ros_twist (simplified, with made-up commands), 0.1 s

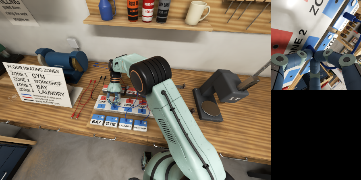R 312 397 95, -68 0 -73, -73 1 68, 4, tips 0 -15 146, 8 2 143, -7 2 143. Base. Camera 40 219 675, 57 7 -82, 13 -99 0

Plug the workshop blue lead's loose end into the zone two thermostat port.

twist: {linear: {x: 0.000, y: 0.000, z: 0.000}, angular: {x: 0.00, y: 0.00, z: 0.00}}
gripper: {position: 0.006}
thumb: {thumb_x: 0.000, thumb_y: 0.000, thumb_z: 0.000}
index: {index_x: 0.000, index_y: 0.000, index_z: 0.000}
middle: {middle_x: 0.000, middle_y: 0.000, middle_z: 0.000}
cmd_vel: {linear: {x: 0.000, y: 0.000}, angular: {z: 0.00}}
